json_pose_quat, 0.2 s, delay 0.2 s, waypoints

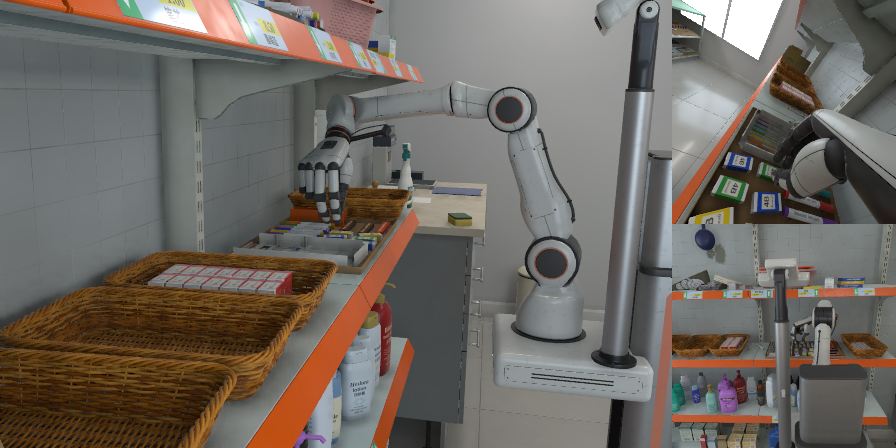R 565 82 78, -6 16 -98, 17 97 15, 9, tips 21 51 177, 33 81 178, 9 81 178, -14 57 94, -31 55 85. Base. Camera 230 1579 357, 21 -96 -19, -98 -22 1
{"arm": {"position": [0.565, 0.082, 0.078], "rotation": [0.039, -0.085, -0.993, -0.078], "gripper": 0.009, "thumb": [0.021, 0.051, 0.177], "index": [0.033, 0.081, 0.178], "middle": [0.009, 0.081, 0.178], "ring": [-0.014, 0.057, 0.094], "little": [-0.031, 0.055, 0.085]}, "base": [0.000, 0.000, 0.000]}

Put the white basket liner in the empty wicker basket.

{"arm": {"position": [0.585, 0.114, 0.070], "rotation": [0.043, -0.033, -0.995, -0.082], "gripper": 0.008, "thumb": [0.022, 0.051, 0.177], "little": [-0.030, 0.055, 0.085]}}
